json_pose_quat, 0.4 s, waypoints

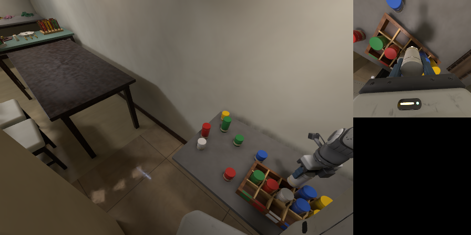R 455 -165 177, 0 0 -100, 45 -89 0, 48. Base. Camera -2 184 773, 64 30 -71, 42 -91 0
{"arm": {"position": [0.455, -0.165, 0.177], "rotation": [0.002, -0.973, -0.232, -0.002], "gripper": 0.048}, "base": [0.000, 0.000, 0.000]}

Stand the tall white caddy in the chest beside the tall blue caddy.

{"arm": {"position": [0.455, -0.165, 0.139], "gripper": 0.041}}
